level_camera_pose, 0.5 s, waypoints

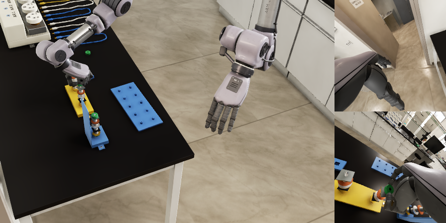R -293 1146 1299, 0 100 -1, 96 1 26, 11, tips 15 27 108, 22 61 110, 5 45 63, -12 43 56, -28 40 51. L 205 865 874, 0 100 0, 55 0 84, 96, tips 15 12 123, 26 -105 124, 5 -106 125, -16 -106 122, -40 -102 103. Base. Camera 1285, 4 70 71, 100 -5 0
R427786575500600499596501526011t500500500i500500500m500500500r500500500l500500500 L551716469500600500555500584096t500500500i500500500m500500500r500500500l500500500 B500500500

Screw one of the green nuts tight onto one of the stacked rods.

R427789575500600499597501525000t502506497i499493497 L551716468
